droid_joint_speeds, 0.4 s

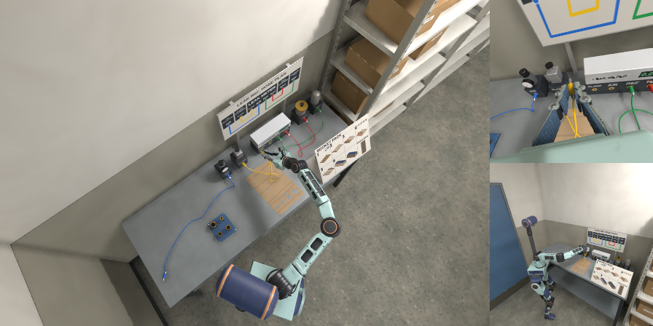R joints 32 75 82 78 -42 37 -39, 708 274 1115, 32 76 -57, 92 -40 -1, 14. Torso joints 429. Base. Camera 9 81 2737, 35 17 -92, 30 -95 -6

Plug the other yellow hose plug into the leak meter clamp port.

[-0.01, -0.01, -0.01, -0.01, -0.01, 0.00, 0.00, 1.00, 0.000, 0.095, -0.068, -0.009]
